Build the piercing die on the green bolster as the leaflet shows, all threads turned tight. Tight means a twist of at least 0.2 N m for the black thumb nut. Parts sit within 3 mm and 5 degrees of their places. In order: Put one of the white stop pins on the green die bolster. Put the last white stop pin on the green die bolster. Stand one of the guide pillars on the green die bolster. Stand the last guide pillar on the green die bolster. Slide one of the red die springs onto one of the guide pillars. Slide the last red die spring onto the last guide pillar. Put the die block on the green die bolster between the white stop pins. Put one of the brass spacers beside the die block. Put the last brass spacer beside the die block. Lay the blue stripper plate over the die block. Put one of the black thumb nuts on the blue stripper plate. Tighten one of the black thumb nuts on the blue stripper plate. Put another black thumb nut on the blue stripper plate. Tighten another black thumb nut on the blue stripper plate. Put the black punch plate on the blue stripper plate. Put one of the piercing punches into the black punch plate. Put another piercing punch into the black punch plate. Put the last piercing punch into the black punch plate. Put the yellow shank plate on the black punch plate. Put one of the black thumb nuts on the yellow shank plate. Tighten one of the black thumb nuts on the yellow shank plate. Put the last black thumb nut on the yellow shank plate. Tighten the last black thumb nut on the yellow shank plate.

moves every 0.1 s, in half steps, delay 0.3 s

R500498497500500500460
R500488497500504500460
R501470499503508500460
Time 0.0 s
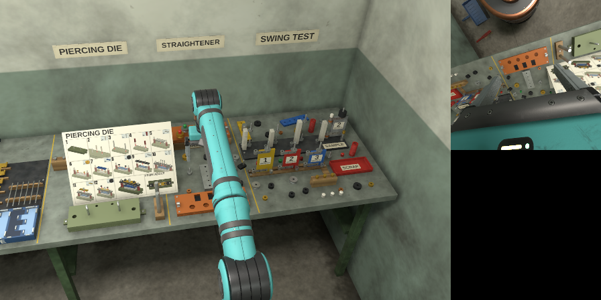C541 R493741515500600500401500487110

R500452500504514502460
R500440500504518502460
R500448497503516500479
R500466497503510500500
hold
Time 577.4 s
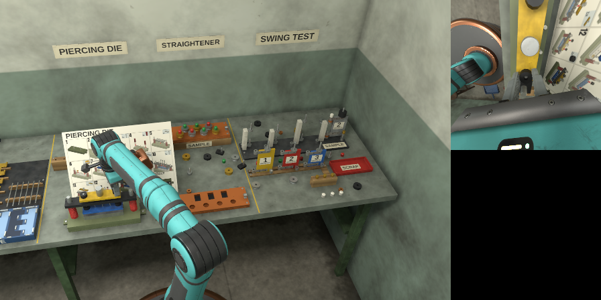C541 R408787517499600500460500592025

R503498497500602500500
R501498499500558500500
hold
hold
hold
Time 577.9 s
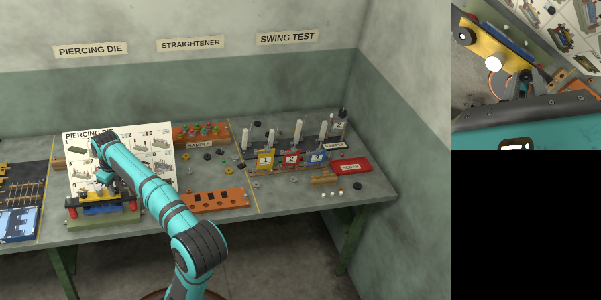C541 R408787517500600500554500584025

hold
R501498499500454500510
R501498499500406500509
R501498499500370500500
R500498497500358500500
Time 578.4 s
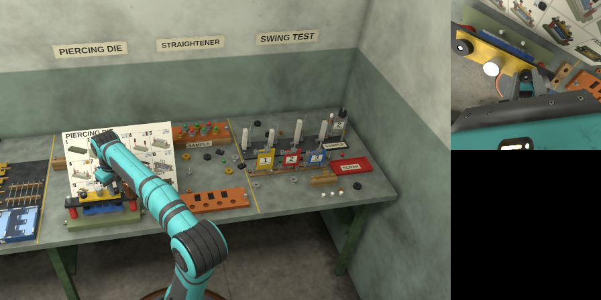C541 R408787517500600500563500578025

R500498497500354500500
R500498497500352500500
R501498499500352500500
R501498499500352500500
R501498499501352501500
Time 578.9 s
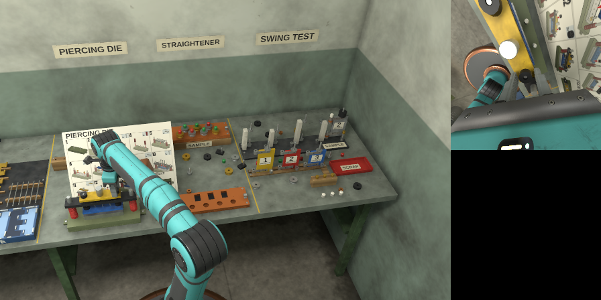C541 R408787517500600500487500599034

R501498499501352501500
R500498497501352501500
R500498497501352501500
R500498497501352501500
R501498499500352500500
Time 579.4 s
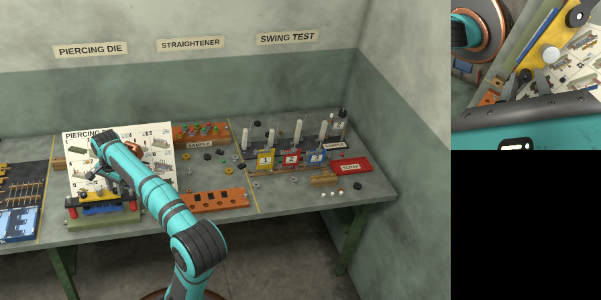C541 R409787517500600499408500539034

R501498499500352500500
R501498499500352500500
R501498499500352500500
R501498499499352501500
R501498499499352501500
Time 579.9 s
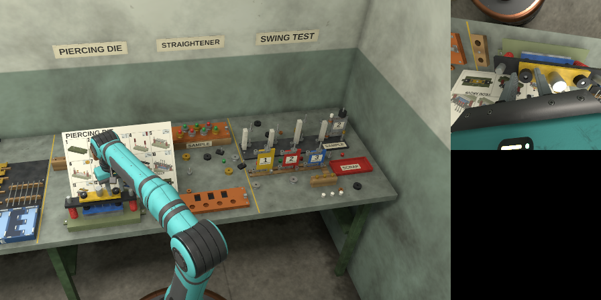C541 R409787517500600500420500440034

R501498499499352501500
R500498497500352500500
R500498497500352500500
R500498497500352500500
R501498499500352500500
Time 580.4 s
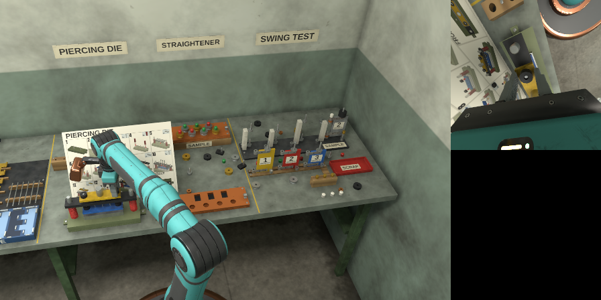C541 R409787517500600500512500401034

R501498499500352500500
R501498499500368500500
R501498499500444500500
R499498499499534499477
R499498499499604499500
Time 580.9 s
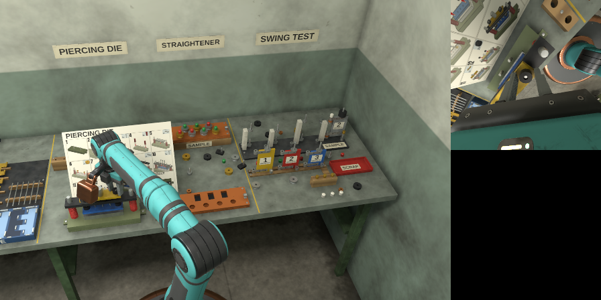C541 R409787517500600500592500461034

R500498497500634500500
R500500497500646500500
R500500497500648500500
R501500499500648500500
R501500499500648500500
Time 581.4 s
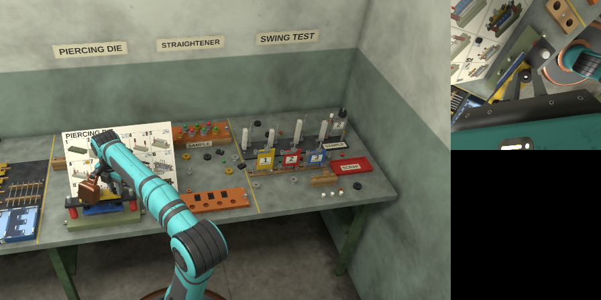C541 R409787517500600500585500448023

R501500499500648500500
R499500499500648500500
R500500497500648500500
R500500497500648500500
R500500497501648499500
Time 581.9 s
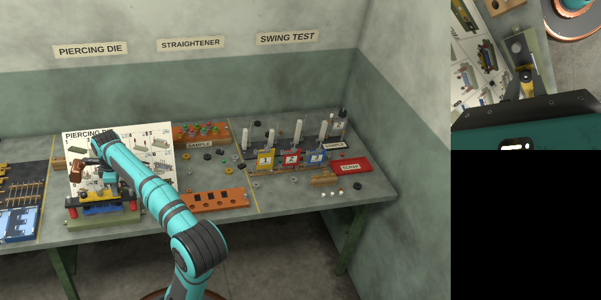C541 R409787517500600500498500400023

R501500499501648499500
R500500500500648500500
R500500500500648500500
R501500499500648500500
R501500499501648499500
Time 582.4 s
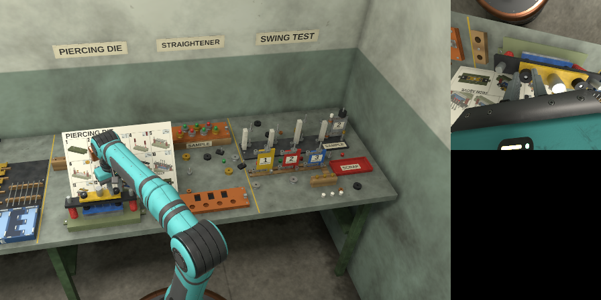C541 R409787517500600500413500451023

R501500499501648499500
R501500499500648500500
R501500499500648500500
R501500499500648500500
R501500499500648500500
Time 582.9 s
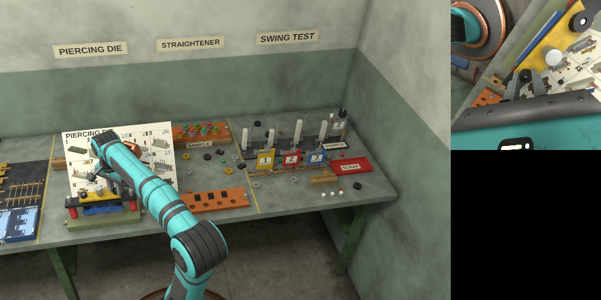C541 R409787517500600500414500551023

R501500499500648500500
R501500499500648500500
R501500499500642500500
R501500499500602500500
R501500499500558500500
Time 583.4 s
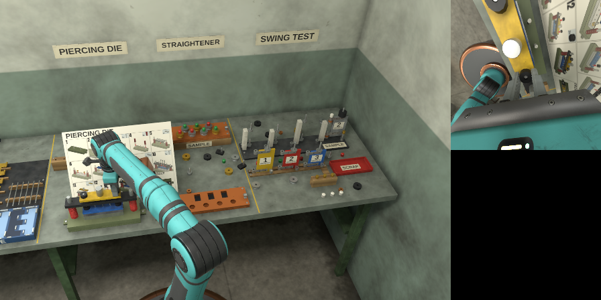C541 R409788517500600500501500600023

hold
hold
hold
hold
R501500499500452500511
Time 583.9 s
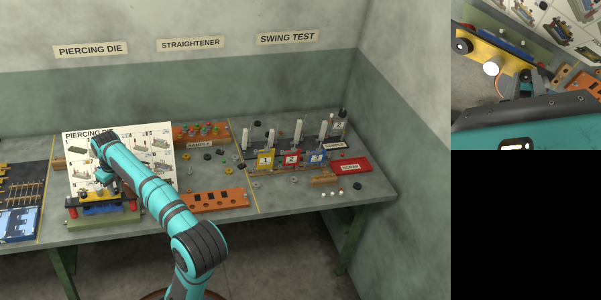C541 R409788517500600500562500578023

R501500499500406500500
R500498497500370500500
R500496497500356500500
R500496497500352500500
R501498499500352500500
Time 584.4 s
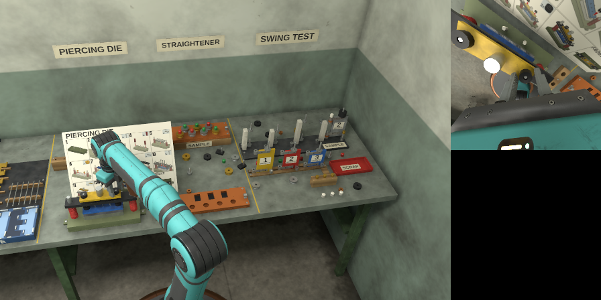C541 R409788517500600500546500589034

R501498499500352500500
R501498499501352501500
R500498497501352501500
R500498497501352501500
R500498497500352500500
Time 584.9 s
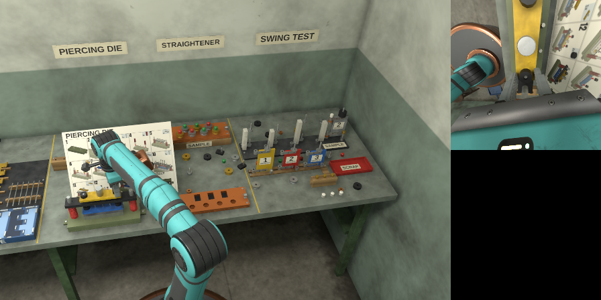C541 R409788517500600499448501585034

R501498499500352500500
R501498499500352500500
R501498499501352501500
R501498499500352503500
R501498499500352503500
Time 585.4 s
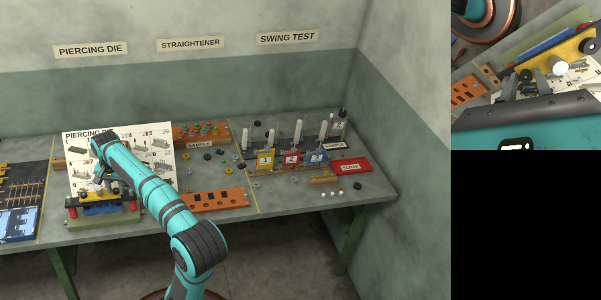C541 R409788517501600500400500498034

R500498500500352500500
R499498499500352500500
R500498497500352500500
R500498497500352500500
R501498499500352500500
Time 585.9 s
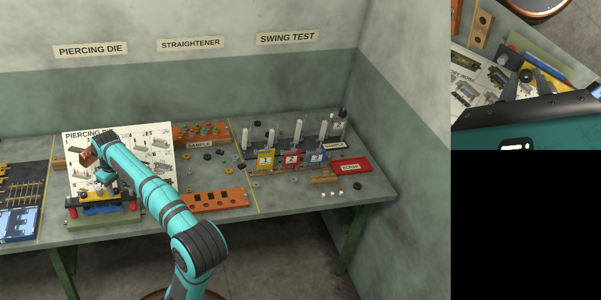C541 R409788517500600500452500412034

R501498499500352500500
R501498499500352500500
R501498499499352499500
R500498497499352499500
R499498499499368499500
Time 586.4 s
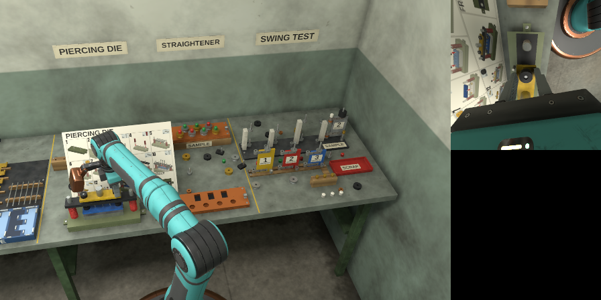C541 R409788517500600501552500415034

R500498497500446500500
R501498499500534500477
R501498499500604500500
R501500499500634500500
R501500499500644500500
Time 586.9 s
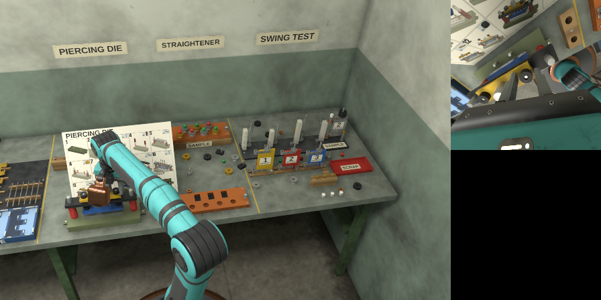C541 R409788517500600500599500489034

R501500499500648500500
R501500499500648500500
R501500499500648500500
R501500499500648500500
R501500499500648500500
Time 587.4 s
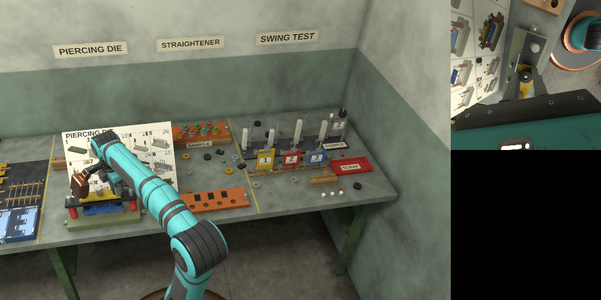C541 R409788517500600500557500418025

R501500499500648500500
R500500497500648500500
R500500497501648499500
R500500497501648499500
R501500499501648499500
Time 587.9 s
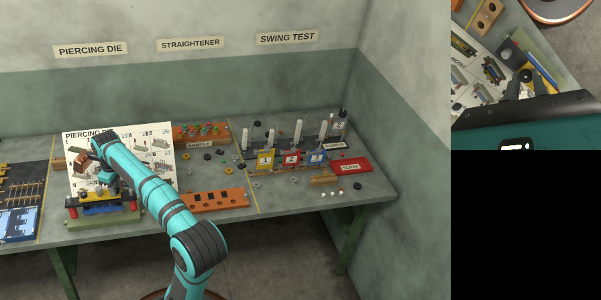C541 R409788517500600499458499409025

R501500499501648499500
R501500499501648499500
R501500499501648499500
R501500499500648500500
R501500499500648500500
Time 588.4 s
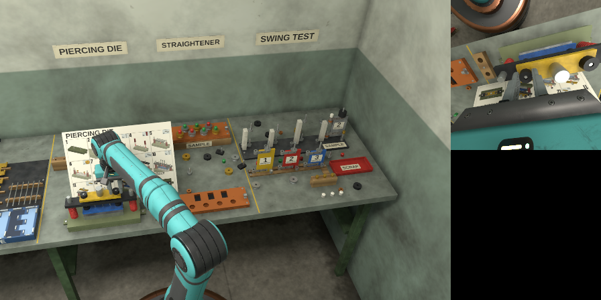C541 R409788517500600500400500491025

R501500499499648499500
R501500499499650499500
R501500499499650499500
R500500497499648499500
R500500497500648500500
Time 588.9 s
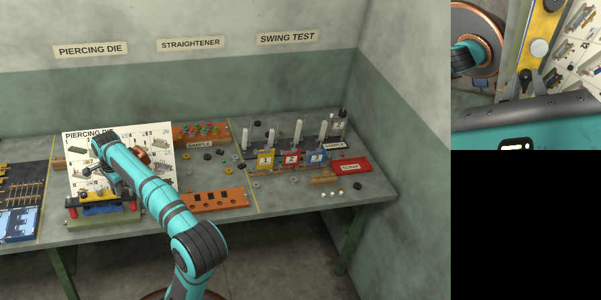C541 R409788517500600500442500582025

R500500497500640500500
R501500499500602500500
hold
R501500499500522500500
hold
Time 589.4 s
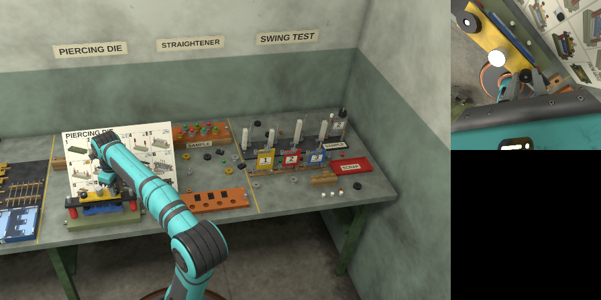C541 R409788517500600500541500591025

hold
hold
hold
R501500499500500500510
R501500499500492500509
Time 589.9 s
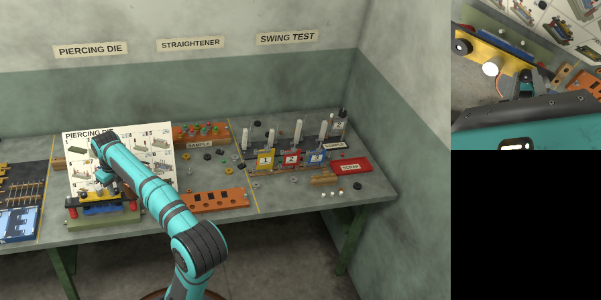C541 R409788517500600500563500578025

R500498497500454500500
R500496497500410500500
R500496497500374500500
R499498499500358500500
R499498499500354500500
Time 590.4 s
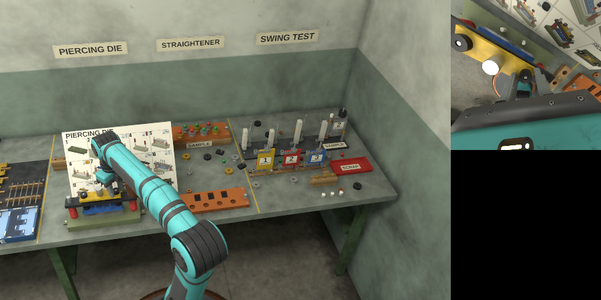C541 R409788517500600500552500585034

R501498499500352500500
R501498499500352500500
R501498499501352501500
R500498497501352501500
R500498497501352501500
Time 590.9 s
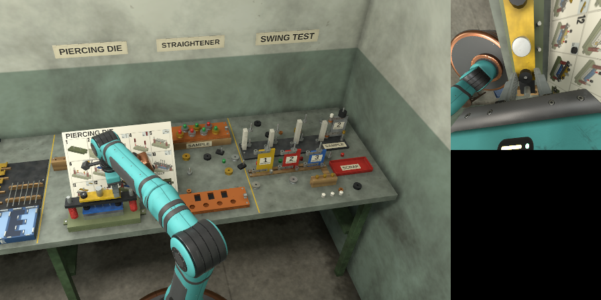C541 R409788517500600499457501590034

R501498499501352501500
R501498499500352500500
R501498499500352500500
R500498497500352500500
R501498499501352501500
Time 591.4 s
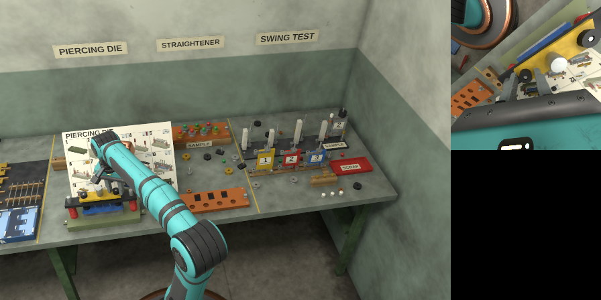C541 R409788517500600500400500509034

R501498499501352501500
R501498499499352501500
R500498497499352501500
R500498497500352500500
R501498499500352500500
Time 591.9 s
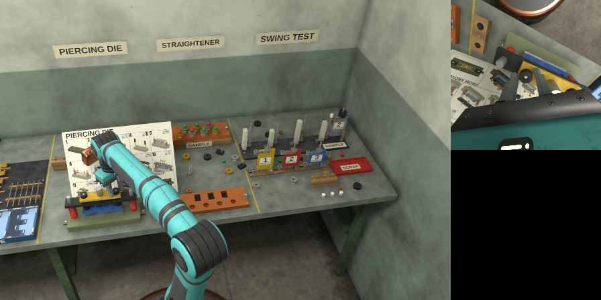C541 R409788517500600500443500418034

R501498499500352500500
R500498500500352500500
R500498500500352500500
R500498497500352500500
R500498497499352499500
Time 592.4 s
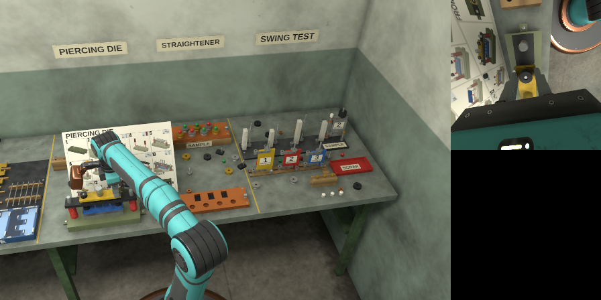C541 R409788517500600500542500409034

R500498497499366499500
R501498499499442499500
R501498499500528500477
R501498499500594500500
R501498499500624500500
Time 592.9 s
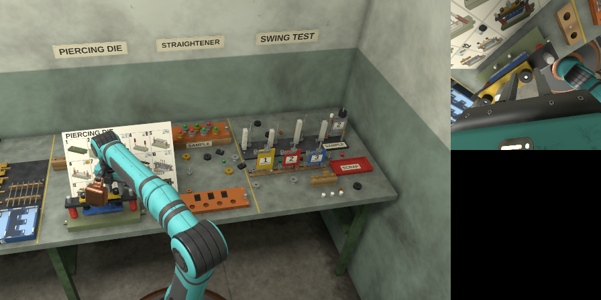C541 R409788517500600500599500486034

R501500499500634500500
R501500499500638500500
R500500497500638500500
R500500497500638500500
R500500497500638500500
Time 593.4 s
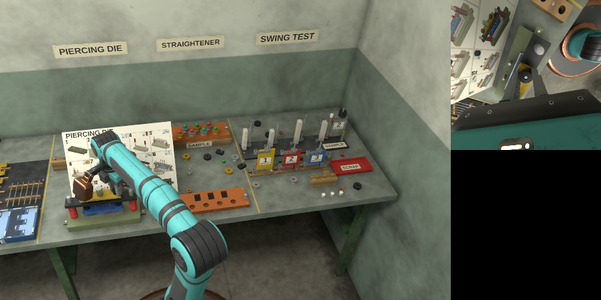C541 R409788517500600500570500429025

R500500500501638499500
R500500500501638499500
R500500500501638499500
R501500499503638500500
R500500497503638500500
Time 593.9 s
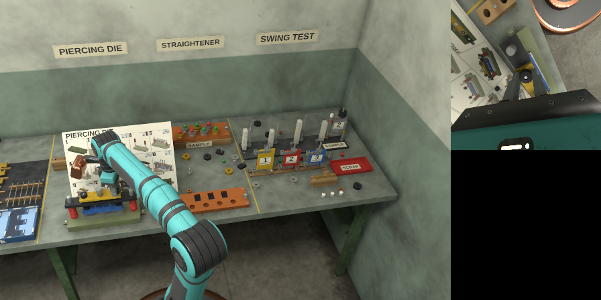C541 R409788517500600499480499402024

R500498497500638500500
R501498499500638500500
R501498499500636500500
R500498497501634499500
R500498497500624500500
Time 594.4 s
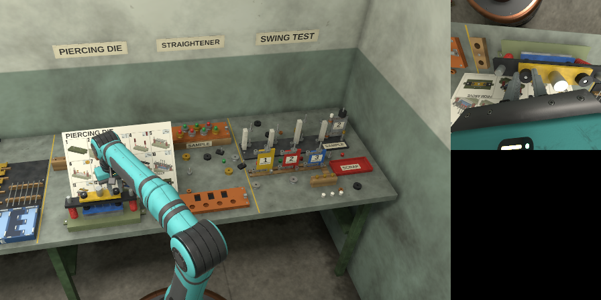C541 R409788517500600500408500461023

R500498497500610500500
R500498497500600500500
R501498499500594500500
R501498499500594500500
R501498499500592500500
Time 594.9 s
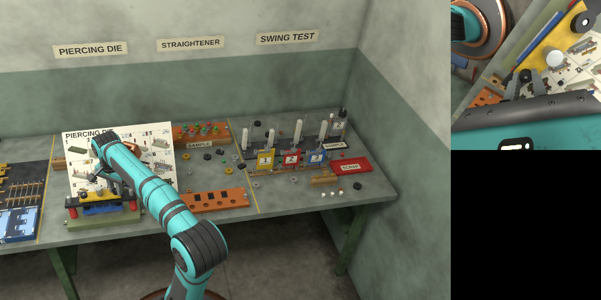C541 R409788517500600500411500546023

R500498497500592500500
R500498497500592500500
R499498499500592500500
R499498499499594499500
R500498500499594499500
